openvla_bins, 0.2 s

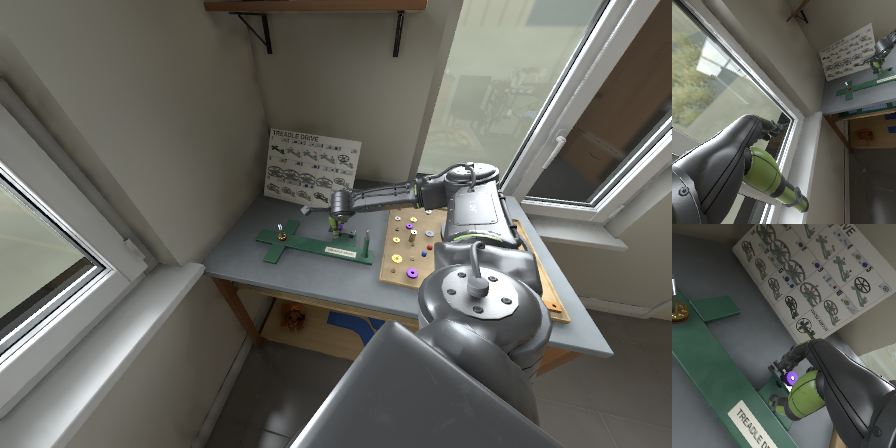R -3 21 809, 1 73 68, -10 -68 73, 42, tips 15 20 124, 23 74 125, 7 79 126, -10 40 66, -21 39 59. L -319 195 -40, -10 56 82, 35 79 -49, 96, tips 15 12 123, 21 -106 124, 4 -106 125, -13 -107 122, -28 -104 102. Base. Head -48 42. Camera 618, 0 -74 -67

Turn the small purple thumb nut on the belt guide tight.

148 125 131 128 128 128 106 128 128 128 128 128 128 128 128 128 128 128 128 128 128 128 128 128 128 128 128 128 255 128 128 128 128 128 128 128 128 128 128 128 128 128 128 128 128 128 128 128 128
